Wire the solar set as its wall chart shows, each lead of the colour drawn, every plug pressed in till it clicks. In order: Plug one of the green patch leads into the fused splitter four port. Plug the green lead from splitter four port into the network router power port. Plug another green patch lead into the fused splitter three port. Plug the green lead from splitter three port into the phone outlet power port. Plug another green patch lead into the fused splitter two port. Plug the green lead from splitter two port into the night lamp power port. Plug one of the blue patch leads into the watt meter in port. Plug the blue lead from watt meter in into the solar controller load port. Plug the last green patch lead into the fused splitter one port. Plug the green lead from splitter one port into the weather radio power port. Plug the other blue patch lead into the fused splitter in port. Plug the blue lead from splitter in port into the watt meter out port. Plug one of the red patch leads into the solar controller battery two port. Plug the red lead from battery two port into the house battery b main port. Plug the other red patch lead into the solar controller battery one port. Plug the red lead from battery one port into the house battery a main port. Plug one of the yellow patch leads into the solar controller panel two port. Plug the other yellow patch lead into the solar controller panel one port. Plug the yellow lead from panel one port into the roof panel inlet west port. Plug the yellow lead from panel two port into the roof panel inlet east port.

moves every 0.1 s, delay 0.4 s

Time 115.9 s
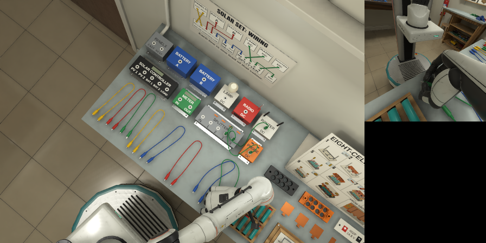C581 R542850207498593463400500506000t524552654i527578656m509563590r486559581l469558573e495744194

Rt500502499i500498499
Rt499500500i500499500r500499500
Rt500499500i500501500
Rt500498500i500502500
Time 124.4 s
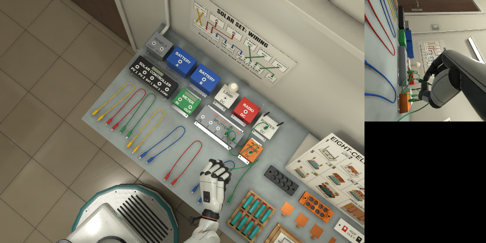C581 R551823258565547560458456580000t525553654i526578656m509564589r486561579l469559572e470720174

R499495533494508490500
R499496534493508491500
R498497534493507492500
R497499535492507494500
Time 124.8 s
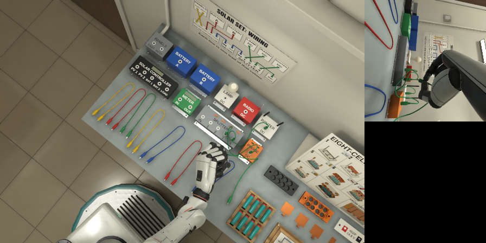C581 R552821271581538545466469589000t525553654i526578656m509564589r486561579l469559572e464719181

R496503534491507496500
R492508530491506498500
R488513525491504499500
R487516518493502501500
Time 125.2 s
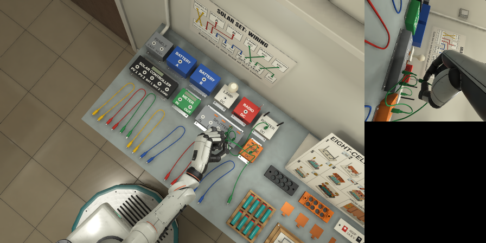C581 R553820285590532530474483595000t525553654i526578656m509564589r486561579l469559572e460719188

R488515512495500501500
R493508506498499501500
Rt501509495i502491496
Rt501510495
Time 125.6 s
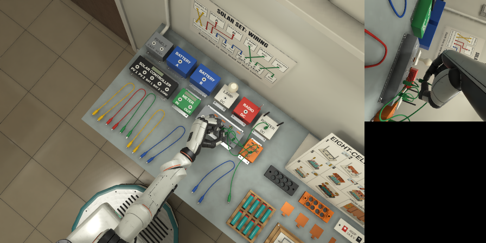C581 R550826296593533517483497598000t525553654i526578656m509564589r486561579l469559572e459722197

Rt501507496i501494497
Rt500505498i500496498
hold
hold
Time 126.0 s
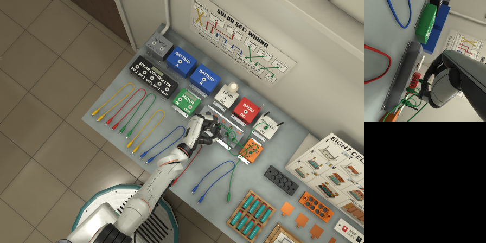C581 R547829298592535516483500598000t525553654i527578657m509564589r486561579l469559572e458723200

R499505499502500499500
R499509499503500499500
R499509498t501506497
R499505499501500500500t501507496i501494497
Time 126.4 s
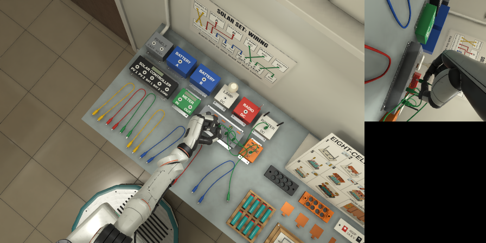C581 R547829298592535517482500598000t525553654i526578657m509564589r486561579l469559572e459723200

R499504499501500500500t500505497i500496498
R500504499
R500503499
R500502499
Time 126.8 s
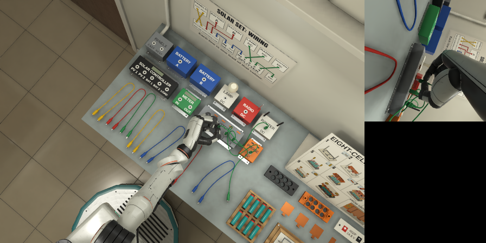C581 R547832298592534517482497598000t525553654i526578657m509564589r486561579l469559572e460725202

R499502499
Rt502506497
Rt502507497i501494497
Rt502508496i501493497
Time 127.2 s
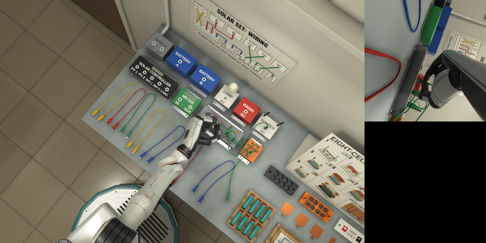C581 R547834298593534518482497598000t524553654i526578657m509564589r486561579l469559572e461726203

Rt502511495i502491495m500500501r500500501l500500501
R501502498502500502500t503518491i503485491m500500502
R501504497504500503500t504522488i504481488m500500501
R500507497
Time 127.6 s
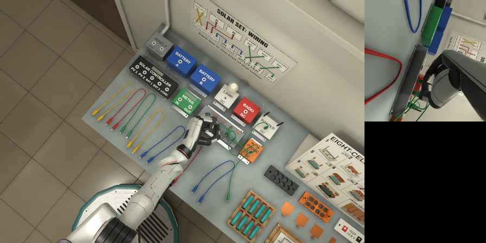C581 R547834298593534518482497598000t524553654i526578657m509564589r486561579l469559572e461726204

R499510497t504522488i504480488r500500499
R499512498m500500499
R500513498
hold
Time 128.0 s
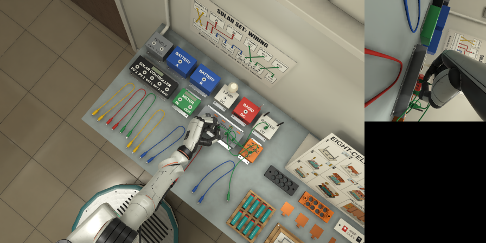C581 R547835298592535519482493598000t524553654i526578657m509564590r486561580l468560573e462726204

R499507498
R499503499
R499499500
hold
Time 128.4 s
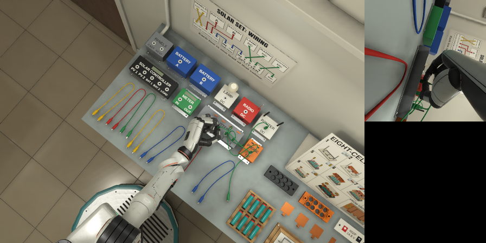C581 R547837298592535519482493598000t522554654i527578657m509564589r486561580l468560573e463727205

hold
Rt505516492i503484491
Rt502506497i501494497
Rt500499500i500501500
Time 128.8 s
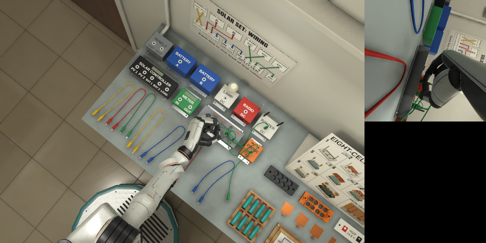C581 R547837298592536519483493598000t523554654i527578657m509564589r486561580l468560573e463727205

Rt500499500
Rt500498500i500502500
Rt500497500i500503500
Rt500494500i499507500m500499503r500499502l500499502
Rt501492500i499509500m500499508r500500505l500500504
Rt501495500m500497510r500498505l501499505
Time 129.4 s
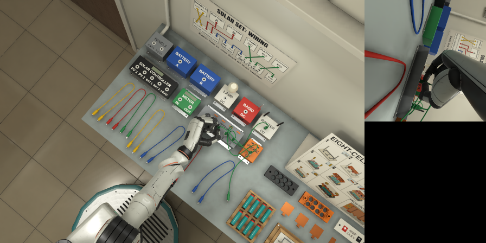C581 R547837298592535519482493598000t523553654i527579657m509564589r486561580l468560573e463727205

Rt501498500i499503499m500499510r500495506l502497508
Rm500500508r500497506l502497505
Rr500498505l501498504
Rl500500503
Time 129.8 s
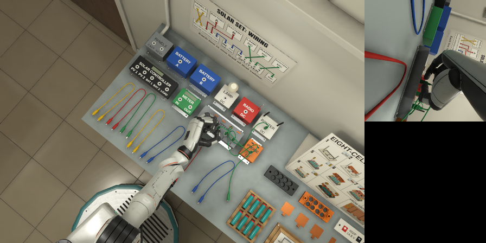C581 R547837298592535519483493598007t523546654i526586657m509563593r486560582l468559575e463727205

Rm500500501r500500503
hold
Rr500501502l501500501
R499498499
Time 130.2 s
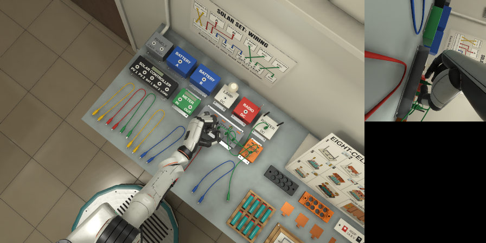C581 R547837298592535519483493598010t524544654i525589656m509562604r486556590l470556582e463727205

R496496498
R494493498
R492490497
R491486497
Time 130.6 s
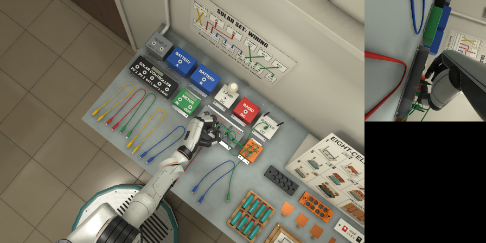C581 R547837298592535519483493598010t524544654i525589656m509562605r486556593l470556584e463727205

R492479497
R495471498
R497469498
R498469499
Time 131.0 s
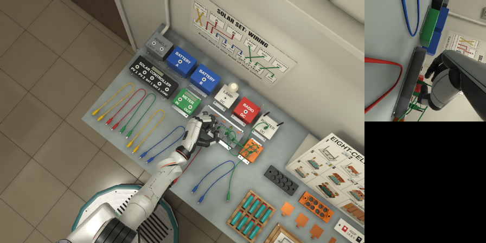C581 R545834297592535519482493598010t524544654i525589656m509562605r486557593l470556585e461725203

R497469499
R497468499
R497469498
R498471498
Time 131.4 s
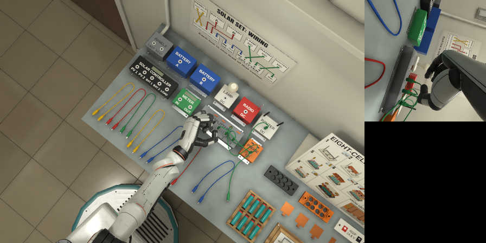C581 R542824297592535519482493598010t524544654i525589656m509562605r486557593l470556585e455721196

R499481498
R500493499
hold
hold
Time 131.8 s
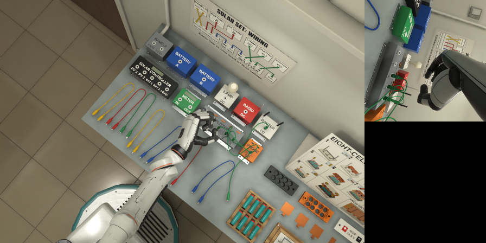C581 R541811297592535519482493598010t524544654i525589656m509562605r486557593l470556585e449717187

hold
hold
R500499498
hold
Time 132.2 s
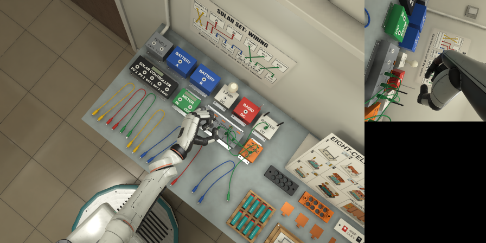C581 R541806297591536519482493598010t524544654i525589656m509562605r486557593l470556585e448716184

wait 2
B503497500
B513489500
B524480500
R504501499 B531474500
B529476500
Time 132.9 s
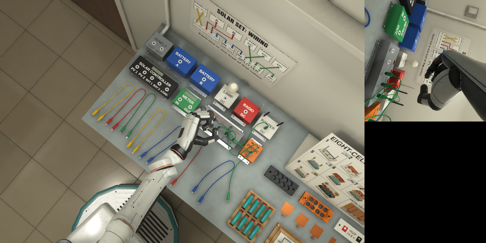C581 R541806296592535519482493598010t524544654i525589656m509562605r486557593l470556585e448716184

B520483500
hold
hold
hold
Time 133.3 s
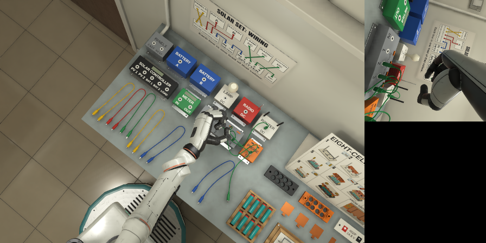C581 R555806297592535519482493598010t524544654i525589656m509562605r486557593l470556585e459716185

hold
hold
hold
hold
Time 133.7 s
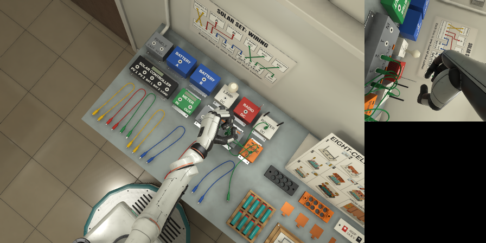C581 R559806298592535519482493598010t524544654i525589656m509562605r486557593l470556585e465715185

R500502490502498499500
R500504481504496498500
R499506475506494499500
R499506474507493500500
R500507474507492501500
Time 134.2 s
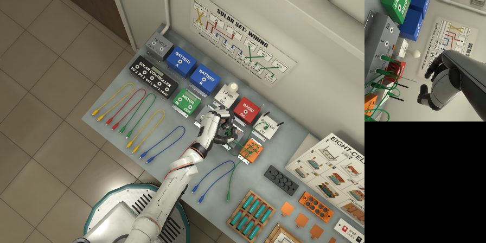C581 R559806298592535519482493598010t524544654i525589656m509562605r486557593l470556585e466716186

R501506474507492502500
R501506474507491504500
R501506474507490506500
R501506474506490507500
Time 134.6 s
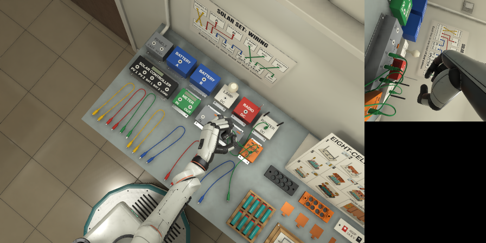C581 R559808289590532529474485596010t524544654i525589656m509562605r486557593l470556585e466715182

R502505474505490508500
R502505474504489509500
R502506474504488510500
R503506474503487511500
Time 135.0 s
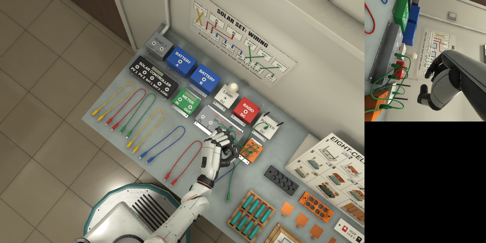C581 R558811279583533545462474589010t524544654i525589656m509562605r486557593l470556585e469715179

R503506475501486511500
R503506475499485511500
R504505477497485510500
R504505479496484509500
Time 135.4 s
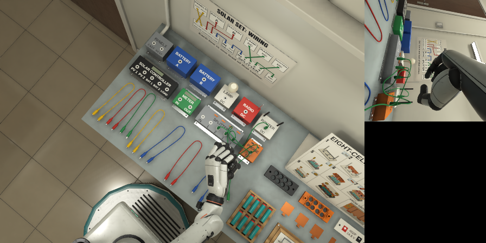C581 R558814269569539561452462579010t524544654i525589656m509562605r486557593l470556585e475716176

R503505480494484508500
R503504482493484506500
R503503484491484505500
R503504486490485504500
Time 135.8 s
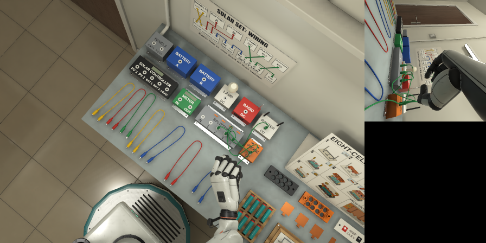C581 R558816260548548573442454568010t524544654i525589656m509562605r486557593l470556585e485719174

R503503487489485502500
R502503488489485502500
R502503490488486501500
R502503491487486500500
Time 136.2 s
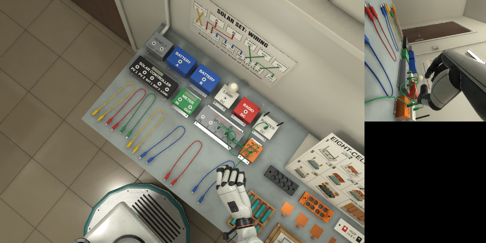C581 R558819252525559577431455557010t524544654i525589656m509562605r486557593l470556585e494723173

R501502491487486500500
R501503492486487500500
R501503493486488499500
R500503494486489499500
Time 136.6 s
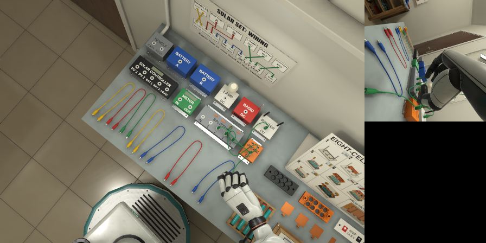C581 R558821247506571570421461547010t524544654i525589656m509562605r486557593l470556585e501727174

R500504494485489499500
R500505495485489498500
R500505496485489498500
R500505497485489498500
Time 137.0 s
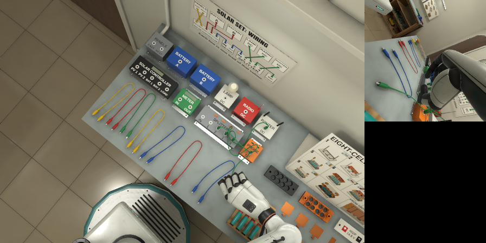C581 R558823243494584554412470537010t524544654i525589656m509562605r486557593l470556585e505730178

R499506498484490498500
R499507499484490497500
R499507500484490497500
R499507501485491497500
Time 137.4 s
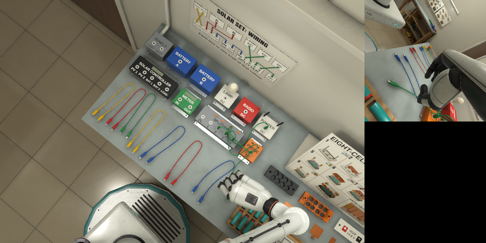C581 R558826239489594533406479527010t524544654i525589656m509562605r486557593l470556585e508734184

R498508502485491496500
R498508503484491496500
R498508503484491496500
R498509503485491496500
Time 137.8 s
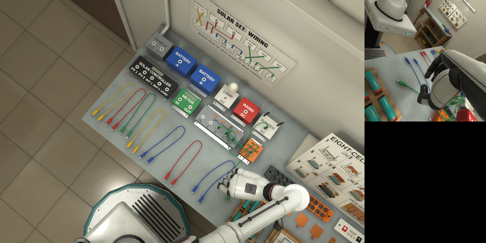C581 R558830237489599508402487516010t524544654i525589656m509562605r486557593l470556585e510738192

R498510503485491496500
R498512503486492496500
R498514503489494497500
R498509501494497499500
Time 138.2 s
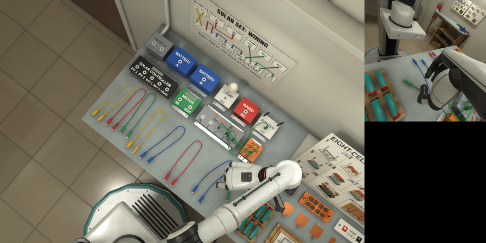C581 R558834237494599484400495504010t524544654i525589656m509562605r486557593l470556585e511743201

hold
hold
hold
hold
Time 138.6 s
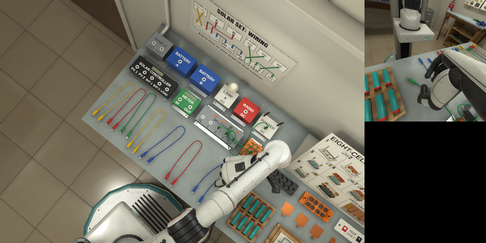C581 R558839237502593464400500493010t524544654i525589656m509562605r486557593l470556585e511750209

hold
hold
hold
R498501493
R498504486
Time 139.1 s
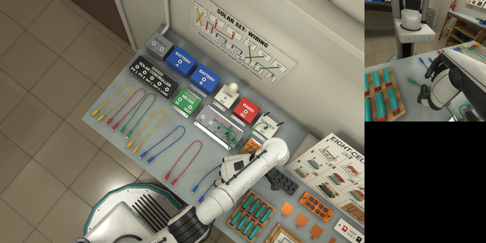C581 R558840237503593463400500493010t524544654i525589656m509562605r486557593l470556585e511750210

R498506479
R497508478
R497511483
R498515489
R499515493
